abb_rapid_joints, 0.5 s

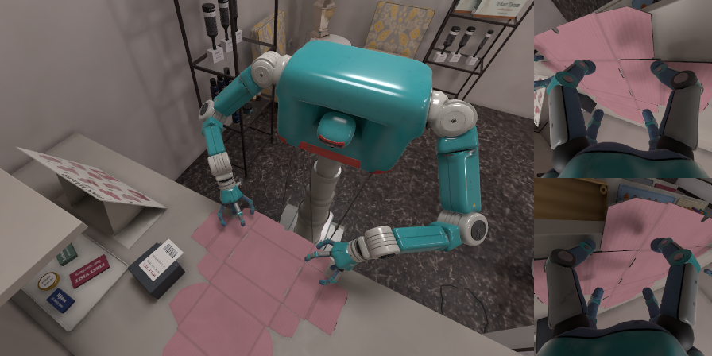R joints 8 47 -29 119 52 -63 -12, 387 -222 892, 34 45 -82, 49 66 57, 95, tips 0 -54 123, 55 0 123, 0 55 123, -55 0 123. L joints 28 35 -39 110 54 -70 -15, 427 105 926, 23 -53 -82, -32 75 -58, 95, tips 0 54 123, 54 0 124, 0 -54 124, -54 0 124. Torso joints 553. Base. Camera 745 63 1696, -56 -27 -79, -44 90 1
T_ROB_R: MoveAbsJ [8.5,47.3,-29.2,118.9,51.5,-62.7,-11.7], vmax, fine, tool0;
T_ROB_R: g_MoveTo 95.3;
T_ROB_R: Set_thumb [0.0,-54.1,123.3];
T_ROB_R: Set_index [54.6,0.0,123.2];
T_ROB_R: Set_middle [0.0,54.6,123.2];
T_ROB_R: Set_ring [-54.6,0.0,123.2];
T_ROB_L: MoveAbsJ [27.7,35.1,-38.9,109.8,54.5,-69.9,-14.7], vmax, fine, tool0;
T_ROB_L: g_MoveTo 95.3;
T_ROB_L: Set_thumb [0.0,54.4,123.0];
T_ROB_L: Set_index [54.3,0.0,123.6];
T_ROB_L: Set_middle [0.0,-54.3,123.6];
T_ROB_L: Set_ring [-54.3,0.0,123.6];
Set_torso [553.4];
Set_base [0.0,0.0,0.0];

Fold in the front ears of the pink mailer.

T_ROB_R: MoveAbsJ [8.5,47.2,-29.4,118.5,51.6,-62.5,-12.0], vmax, fine, tool0;
T_ROB_R: g_MoveTo 96.3;
T_ROB_R: Set_thumb [0.0,-54.7,123.3];
T_ROB_R: Set_index [54.4,0.0,122.8];
T_ROB_R: Set_middle [0.0,54.5,122.8];
T_ROB_R: Set_ring [-54.5,0.0,122.8];
T_ROB_L: MoveAbsJ [25.7,33.9,-40.7,105.2,53.0,-65.5,-18.0], vmax, fine, tool0;
T_ROB_L: g_MoveTo 95.5;
T_ROB_L: Set_thumb [0.0,54.3,123.1];
T_ROB_L: Set_index [54.6,0.0,123.5];
T_ROB_L: Set_middle [0.0,-54.6,123.5];
T_ROB_L: Set_ring [-54.6,0.0,123.5];
